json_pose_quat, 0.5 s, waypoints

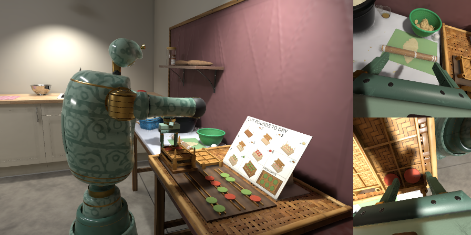R 369 79 134, -1 -1 -100, -100 -1 1, 66. L 461 403 203, 77 4 -64, 5 -100 -1, 110. Base. Camera -45 -1102 563, 35 91 -21, 93 -35 3
{"right": {"position": [0.369, 0.079, 0.134], "rotation": [0.008, 0.710, -0.704, 0.001], "gripper": 0.066}, "left": {"position": [0.461, 0.403, 0.203], "rotation": [0.013, -0.906, -0.019, -0.423], "gripper": 0.110}, "base": [0.000, 0.000, 0.000]}

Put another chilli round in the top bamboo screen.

{"right": {"position": [0.401, -0.003, 0.188], "rotation": [0.007, 0.710, -0.704, 0.003]}}
